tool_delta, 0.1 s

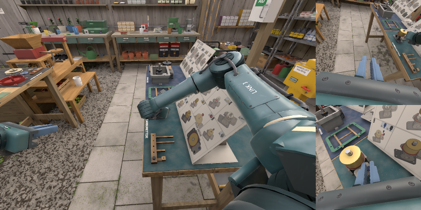R 31 443 533, 36 61 71, 89 0 -45, 9. L -355 319 290, 22 57 79, 96 0 -27, 12. Base. Camera 512, 0 61 79, 100 0 0

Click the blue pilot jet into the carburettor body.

R496500506500499500491 L500500501500500500500 B500500500
